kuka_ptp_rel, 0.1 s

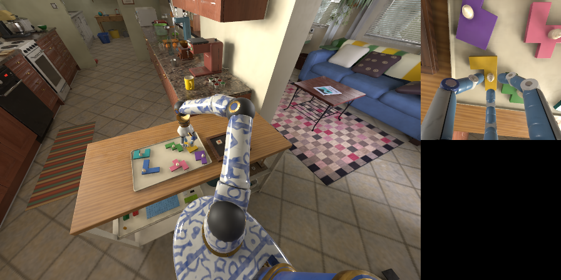R joints -125 -56 -118 92 -53 66 -37, 547 -135 62, 0 1 -100, 54 84 0, 30, tips 0 -23 147, 19 12 146, -19 11 147. Torso joints 490. Base. Camera 3 103 714, 54 -41 -74, -61 -80 0

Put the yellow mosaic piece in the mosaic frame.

PTP_REL {A1 -0.38, A2 -0.60, A3 -0.34, A4 -0.37, A5 -0.43, A6 -0.20, A7 -0.15}
GRIP(29.5)
